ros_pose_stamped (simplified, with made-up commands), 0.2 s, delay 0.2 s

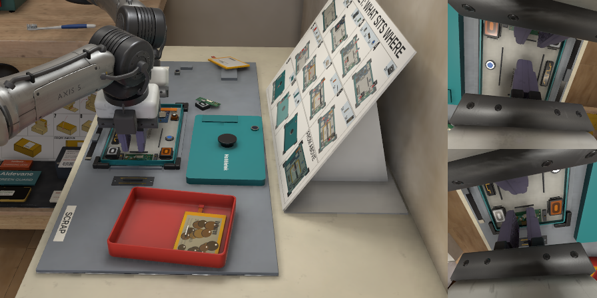R 576 51 47, -4 24 -97, 99 16 0, 16. L 570 112 40, 7 -43 -90, -99 -16 0, 0. Base. Camera 850 -690 518, -13 84 -53, 99 16 1
right_pose: {position: {x: 0.5762, y: 0.0505, z: 0.0469}, orientation: {x: -0.642, y: -0.757, z: -0.078, w: 0.092}}
right_gripper: {position: 0.0155}
left_pose: {position: {x: 0.5696, y: 0.1122, z: 0.0397}, orientation: {x: 0.742, y: -0.632, z: 0.170, w: 0.145}}
left_gripper: {position: 0.0000}
base: {forward: 0.0000, left: 0.0000, turn_left: 0.000}

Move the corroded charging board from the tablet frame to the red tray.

right_pose: {position: {x: 0.5760, y: 0.0478, z: 0.0337}, orientation: {x: -0.646, y: -0.754, z: -0.078, w: 0.092}}
left_pose: {position: {x: 0.5702, y: 0.1116, z: 0.0270}, orientation: {x: 0.742, y: -0.632, z: 0.170, w: 0.145}}
left_gripper: {position: 0.0003}
base: {forward: 0.0000, left: -0.0001, turn_left: 0.000}
